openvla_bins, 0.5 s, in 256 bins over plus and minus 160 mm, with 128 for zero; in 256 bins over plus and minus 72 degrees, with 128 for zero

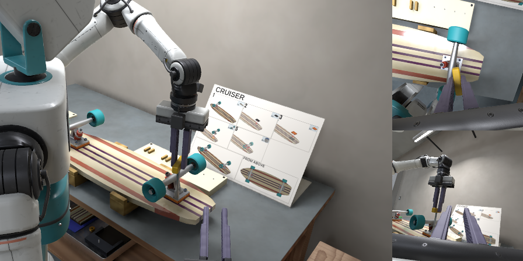R 43 190 885, 4 -75 66, 100 8 4, 30. L -46 88 1068, -8 89 44, 95 20 -23, 17. Base. Camera 748, 8 -89 -44

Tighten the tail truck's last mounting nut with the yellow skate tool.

128 128 128 128 128 128 59 128 128 128 120 220 174 0 128 128 128
